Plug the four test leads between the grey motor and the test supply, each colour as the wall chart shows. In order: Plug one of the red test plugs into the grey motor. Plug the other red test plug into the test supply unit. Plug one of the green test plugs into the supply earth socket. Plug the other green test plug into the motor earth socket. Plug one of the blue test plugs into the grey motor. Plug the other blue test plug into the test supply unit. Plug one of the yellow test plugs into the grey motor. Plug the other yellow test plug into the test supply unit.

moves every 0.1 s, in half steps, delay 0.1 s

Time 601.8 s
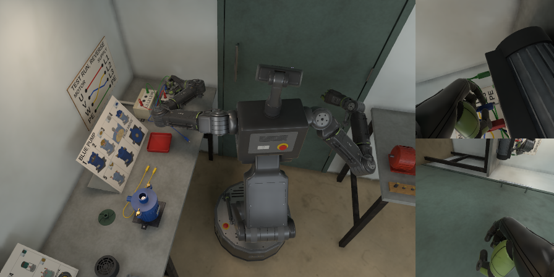C553 R660816562526548584405500530008t517531606i518564608m507543574r490541566l478539559e670811446 L428812578410536477530513405001t517465606i519442607m507455562r490457555l478458550e434787505

L500508500t502490496i501509494m500500501
L498510499t503488495i502511493
L498512499t503486493i503513491
Lt504485492i503515490
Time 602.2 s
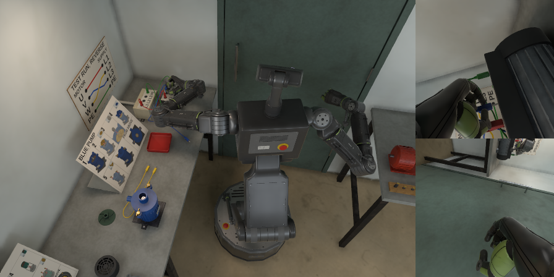C553 R660816562526548584405500530008t517531606i518564608m507543574r490541566l478539559e670811446 L428813578410536477530514406001t515464606i519442607m507455563r490457555l478458550e434787505

Lt505483491i503517489
Lt505481489i504518487
hold
L497506501
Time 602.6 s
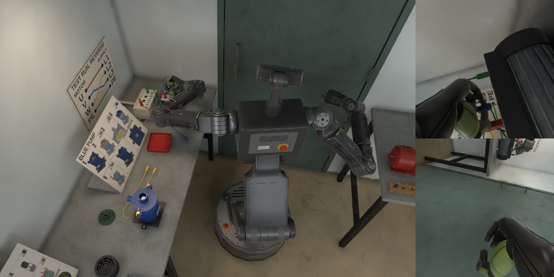C553 R660816562526548584405500530008t517531606i518564608m507543574r490541566l478539559e670811446 L428813578410536477530514405001t515464606i519442607m507455563r490457555l478458550e434787505

L497502501
L498496499
L498490499499500502500
L498486499t504482490i503517488
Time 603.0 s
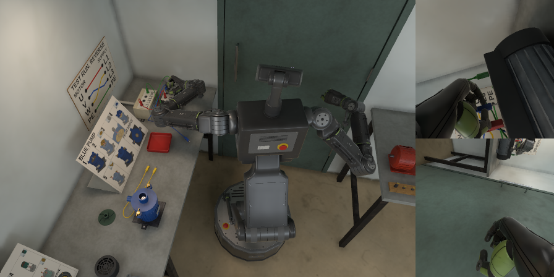C553 R660816562526548584405500530008t517531606i518564608m507543574r490541566l478539559e670811446 L428812578409536477529513405001t516464606i519442607m507455563r490457555l478458550e434787505

Lt504487494i502513492m500500499
Lt503492496i501509494
hold
hold
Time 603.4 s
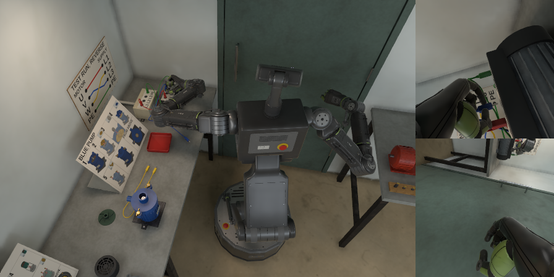C553 R660816562526548584405500530008t517531606i518564608m507543574r490541566l478539559e670811446 L428811578409535477529513405002t518465606i518442607m507455562r490457555l478458550e434787505

Li502508495m500500501
L500498500
hold
L502498501503498499500
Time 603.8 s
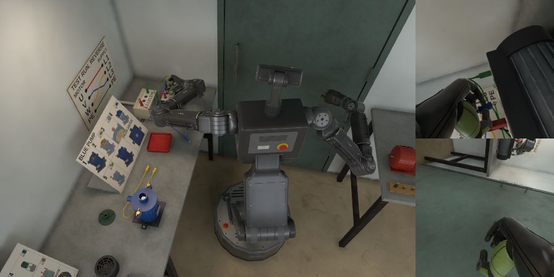C553 R660816562526548584405500530008t517531606i518564608m507543574r490541566l478539559e670811446 L428811578409535477529513405001t518465606i519442607m507455563r490457555l478458550e434787505

L505500498506496501500
L505502498506498501500
L503504499
L500506500
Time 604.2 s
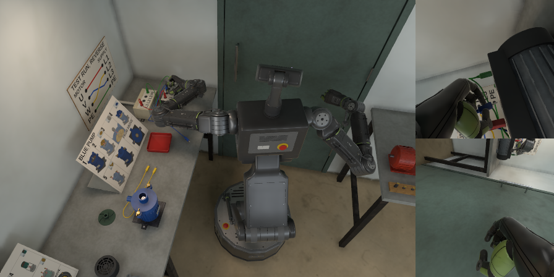C553 R660816562526548584405500530008t517531606i518564608m507543574r490541566l478539559e670811446 L429812577410536477531517406002t518465606i519442607m507455563r490457555l478458550e435787506

L500508500
L500506500
L500506500
L500508500t501489495i501510494
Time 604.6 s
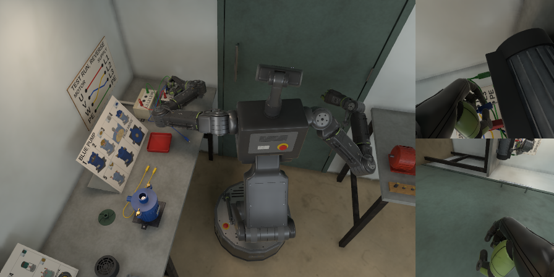C553 R660816562526548584405500530008t517531606i518564608m507543574r490541566l478539559e670811446 L429813577410536477531517406002t518465606i519442607m507455563r490457555l478458550e435788506

L500510500t502487494i502512493
Lt503485492i503513492e501498503
Lt503483490i503515490
L496508500t504481489i504517489
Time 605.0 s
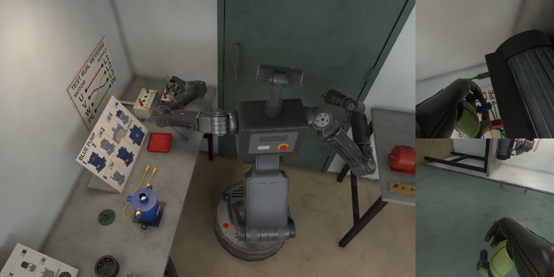C553 R660816562526548584405500530008t517531606i518564608m507543574r490541566l478539559e670811446 L429813577410536477531517406001t517465606i519442607m507455563r490457555l478458550e435788506

Lt504480488i504517488
hold
L496504500
L496498500
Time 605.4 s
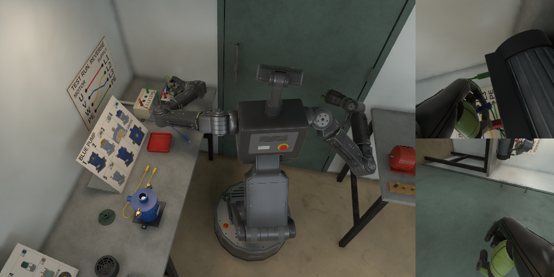C553 R660816562526548584405500530008t517531606i518564608m507543574r490541566l478539559e670811446 L429813577410536477531517406001t518465606i518442607m507455563r490457555l478458550e435788506

L497492501
L498488499t503482490i504516490
L500488500t501486493i502512493m500500499
Lt501491495i502508495
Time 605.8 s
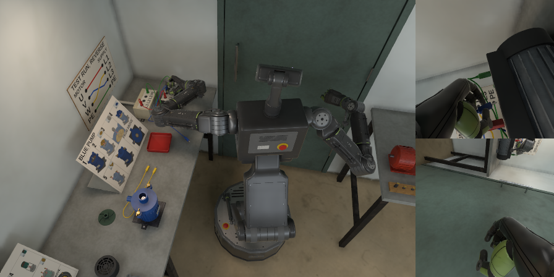C553 R660816562526548584405500530008t517531606i518564608m507543574r490541566l478539559e670811446 L429812577410536477531517406001t518465607i518442607m507455563r490457555l478458550e434787506

hold
Lt501491496
hold
hold
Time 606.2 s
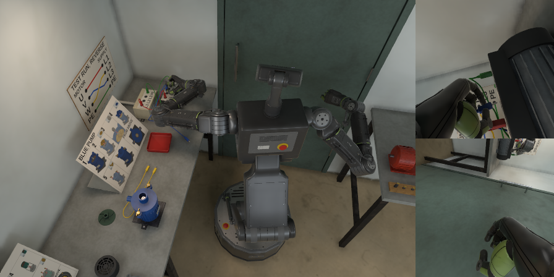C553 R660816562526548584405500530008t517531606i518564608m507543574r490541566l478539559e670811446 L429812577410536477531517406001t518465606i519442607m507455562r490457555l478458550e434787506

L498494499494502495500
L496490500484506491500
L496492500484508491500
L498496499487508490500
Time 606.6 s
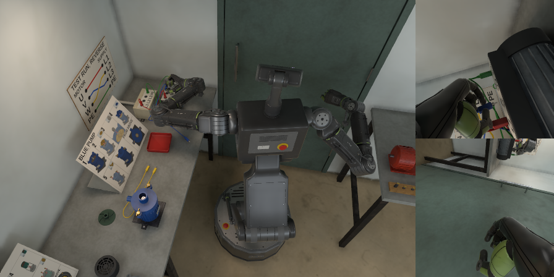C553 R660816562526548584405500530008t517531606i518564608m507543574r490541566l478539559e670811446 L428811578411539477528507404001t518465606i519442607m507455562r490457555l478458550e433785505

L498498499491506491500
L497498501494504495500
hold
hold
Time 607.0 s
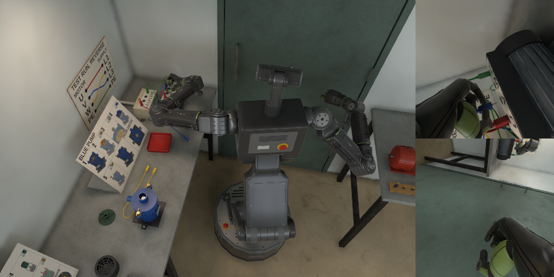C553 R660816562526548584405500530008t517531606i518564608m507543574r490541566l478539559e670811446 L428811578412542478525501403001t518465606i519442607m507455562r490457555l478458550e433784504

hold
L501498498501502489500
L499496497500504480500
L499496497500504480500
L500498500502502486500
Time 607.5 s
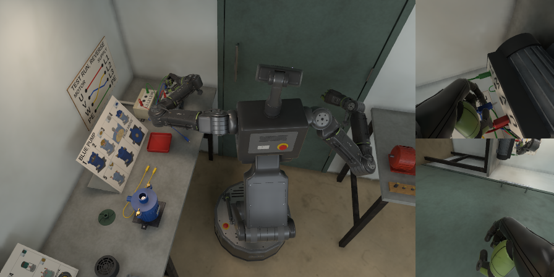C553 R660816562526548584405500530008t517531606i518564608m507543574r490541566l478539559e670811446 L428811577416549479523499403001t518465606i519442607m507455562r490457555l478458550e431782501

hold
L500500500
hold
hold
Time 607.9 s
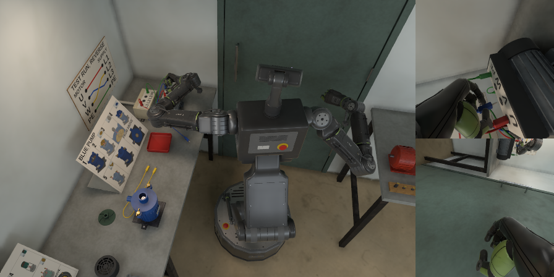C553 R660816562526548584405500530008t517531606i518564608m507543574r490541566l478539559e670811446 L428811578418554480523498403001t518465607i519442607m507455562r490457555l478458550e431781500

L497504501495502502500
L495508502494502504500
L497508501497502503500
L500506500
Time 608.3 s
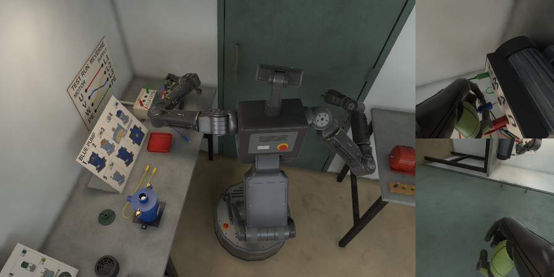C553 R660816562526548584405500530008t517531606i518564608m507543574r490541566l478539559e670811446 L427812578417551479522496402001t518465607i519442607m507455562r490457555l478458550e431782501

L500506500
L500506500
L500506500
L500508500t501489494i501510494m500500501
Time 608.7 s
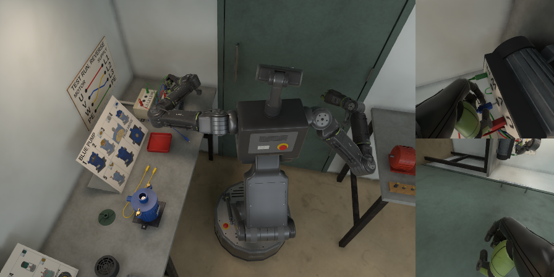C553 R660816562526548584405500530008t517531606i518564608m507543574r490541566l478539559e670811446 L427813578417551480521496402001t518465606i519442607m507455562r490457555l478458550e431782501

L500508500t502487493i502512493
L500510500t503485492i503514492
Lt503483490i502515490
Lt503483489i500518488
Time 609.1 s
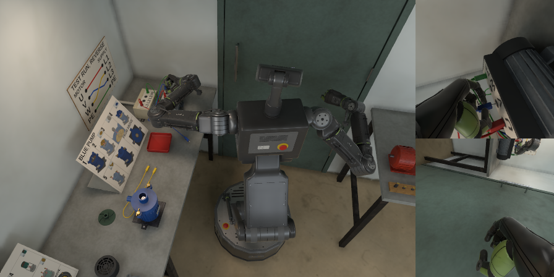C553 R660816563526548584405500530008t517531606i518564608m507543574r490541566l478539559e670811446 L428814578417551480521496402001t517464606i518441607m507455563r490457555l478458550e431783501

Lt504481488
hold
L498504499500498500500i503518487
L501508498505498504500
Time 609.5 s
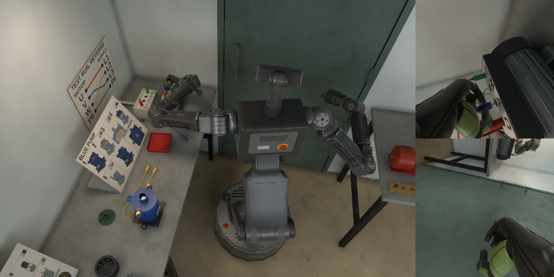C553 R660816562526548584405500530008t517531606i518564608m507543574r490541566l478539559e670811446 L427814578417551479522496402001t518464606i519441607m507455563r490457555l478458550e431783501

L502514496509500509500
L502518496506500507500
L502520496
L498520499
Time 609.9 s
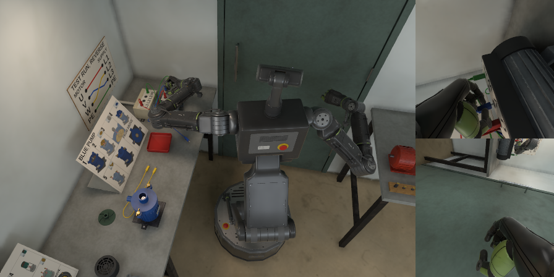C553 R660816562526548584405500530008t517531606i518564608m507543574r490541566l478539559e670811446 L428815578414548482522503403001t517464606i519441607m507455563r490457555l478458550e432784500

L498524499
L499524497
L497524497
L496522498
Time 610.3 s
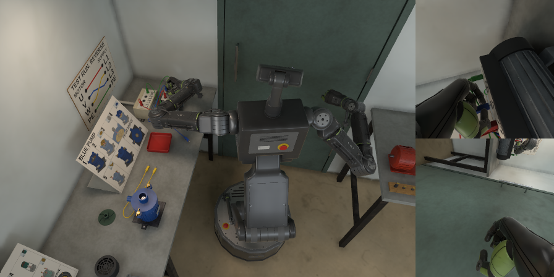C553 R660816562526548584405500530008t517531606i518564608m507543574r490541566l478539559e670811446 L428817578414548482522503403001t515464606i519441607m507455563r490457555l478458550e432785500

L497522497
L499522497
L499522497
hold
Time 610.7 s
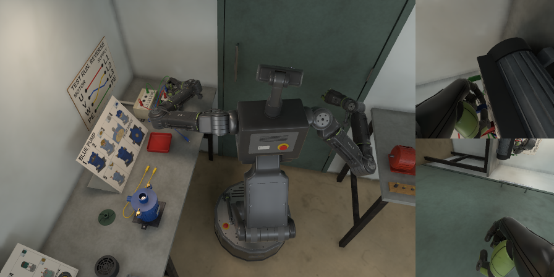C553 R660816562526548584405500530008t517531606i518564608m507543574r490541566l478539559e670811446 L428819578414549482522503403001t515464606i519441607m507455563r490457555l478458550e432785501

L496514498
Lt506481489
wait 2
L498508499498500499500
L498504499500498500500t505486492i502515491
L498502499t502495498i501505498e499494502
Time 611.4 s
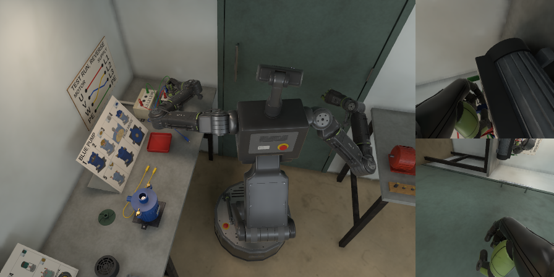C553 R660816562526548584405500530008t517531606i518564608m507543574r490541566l478539559e670811446 L428819578415549481523503403001t516464606i520441607m507455563r490457555l478458550e432785501

Lt500501500i500499500
Lt499504501i499497500
Lt499506501i499495500
hold
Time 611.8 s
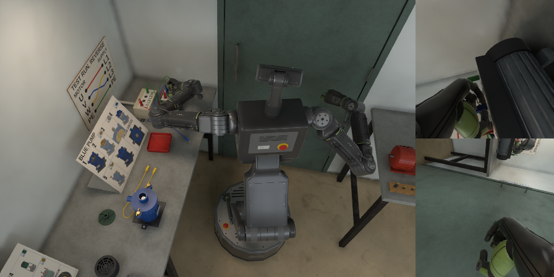C553 R660816562526548584405500530008t517531606i518564608m507543574r490541566l478539559e670811446 L428819578415549481523503403005t515467606i519439607m507455563r490457555l478458550e432784501

Lt500502500i500496501
Lt500500499
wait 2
L504500502
L522496506i499498501
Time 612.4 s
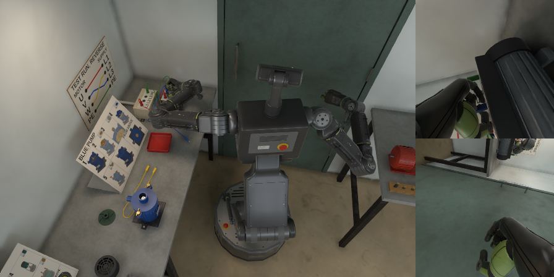C553 R660816562526548584405500530008t517531606i518564608m507543574r490541566l478539559e670811446 L428819577415548481523503403009t515469606i519436607m507455563r490457555l478458550e432785501

L541492512499502497500
L543482516496508489500m500500501r500501501l500500501
L536474512490514480500t502501501i500501500m500501505r500502504l501503503
L528472506488516474500t502502501m500502507r500503505l501502505
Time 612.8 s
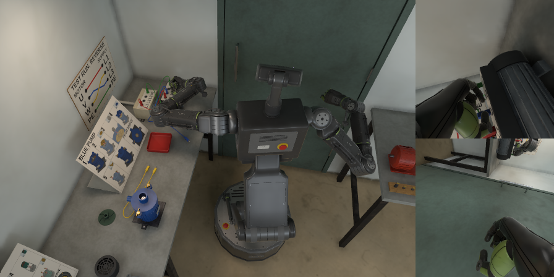C553 R660816563526548584405500530008t517531606i518564608m507543574r490541566l478539559e670811446 L437816580418555484517497402009t515469606i518435608m507455564r490458557l478459551e433785505

L522474501488518473500m500502508r500501506l501502504
L520478496487520472500t501501500i499500500m499500506r500501503l500500505
L519480491487518472500r500500502
L519484487487518472500m500499502r500500502
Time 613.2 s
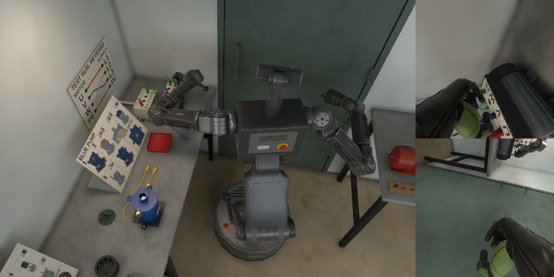C553 R660816562526548584405500530008t517531606i518564608m507543574r490541566l478539559e670811446 L442812580429569488502485401010t517471606i518435608m506456573r490460562l478461558e431780501

L516488483487520472500r500499503l500500502
L515492478487518472500m500500501r500500502
L514494474487518472500r500500502
L515498467487518470500
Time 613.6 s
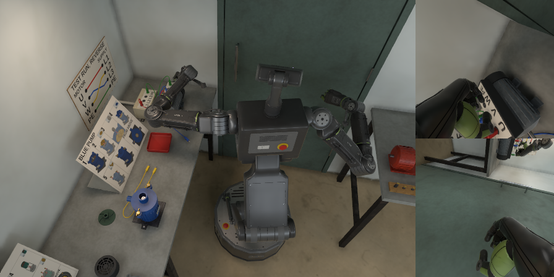C553 R660816562526548584405500530008t517531606i518564608m507543574r490541566l478539559e670811446 L446811575444582489484476404010t517471606i517435608m506456574r490459565l478461559e428776495

L513504462487518470500
L512506459487518472500
L511510457487518472500
L511514452487518470500
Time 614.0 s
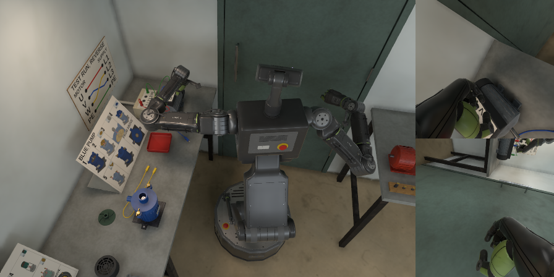C553 R660816562526548584405500530008t517531606i518564608m507543574r490541566l478539559e670811446 L450813566461591488465473410010t517471606i517435608m506456574r490459566l478461559e426770484

L509518447487518470500
L509522442487518470500
L509528438487518470500
L508534435487518472500
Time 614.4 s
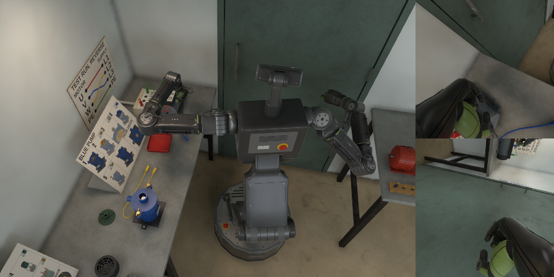C553 R660816562526548584405500530008t517531606i518564608m507543574r490541566l478539559e670811446 L453818553480597483447475419010t517471606i517435608m506456574r490459566l478461559e426762472

L507538433485518471500e505474456
L506542430486516469500
L509546429488516468500
L509554429487516470500
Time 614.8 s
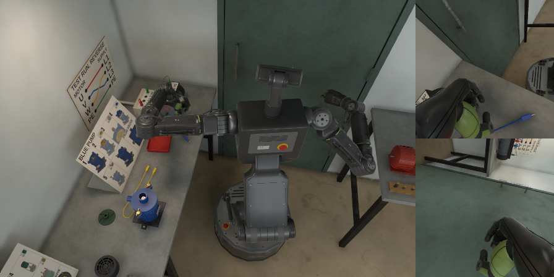C553 R660815562526548584405500530008t517531606i518564608m507543574r490541566l478539559e670811446 L455827537500597475432482429010t517471606i517435608m506456574r490459566l478461559e427756463

L508558431487516470500
L508564435488516468500
L508570444487516470500
L511570461490514473500
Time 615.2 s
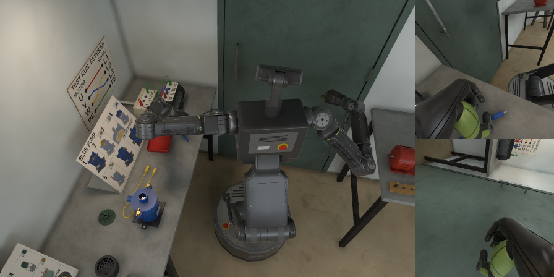C553 R660815562526548584405500530008t517531606i518564608m507543574r490541566l478539559e670811446 L457841522518592465421493439010t517471606i517435608m506456574r490459566l478461559e427757464

L513562477493512477500
L512548492493508481500
L510534502494506489500
L505518504
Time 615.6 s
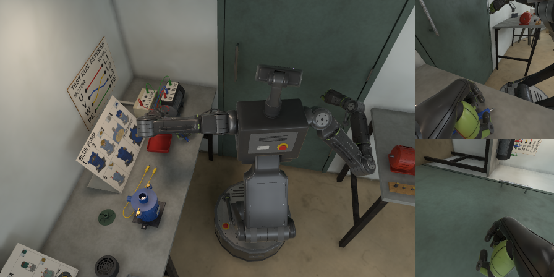C553 R660815562526548584405500530008t517531606i518564608m507543574r490541566l478539559e670811446 L460852519529587459417501444010t517471606i517435608m506456574r490459566l478461559e425765471

hold
L502500501500500500500
hold
L500500500500498500500
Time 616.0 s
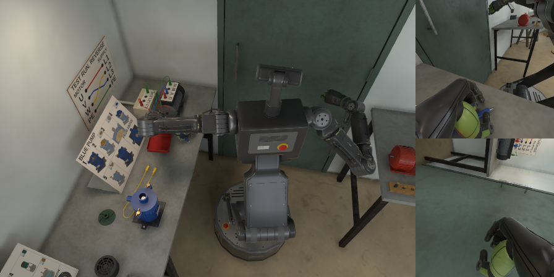C553 R660815562526548584405500530008t517531606i518564608m507543574r490541566l478539559e670811446 L460853519529587459417502445010t517471606i517435608m506456574r490459566l478461559e425765472

L497502503500490500500
L496506505500482500500
L496506505500482500500
L497508503500490500500
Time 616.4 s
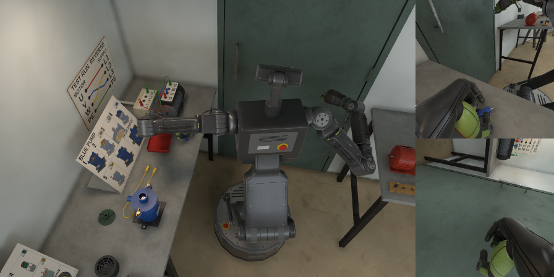C553 R660815562526548584405500530008t517531606i518564608m507543574r490541566l478539559e670811446 L460855520533587462423502436010t517471606i517435608m506456574r490459566l478461559e426764471

L499510502
L502508501
L502508501
L502508501
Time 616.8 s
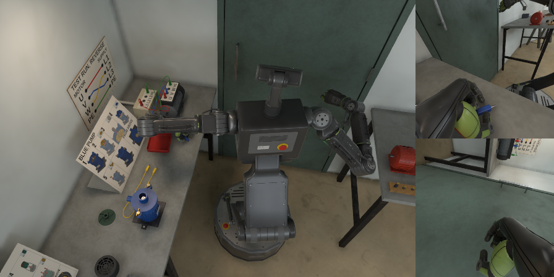C553 R660815562526548584405500530008t517531606i518564608m507543574r490541566l478539559e670811446 L459857520534587463424502435010t517471606i517435608m506456574r490459566l478461559e425765471

L499508502500498500500
L499508502
L502510501
L502498501
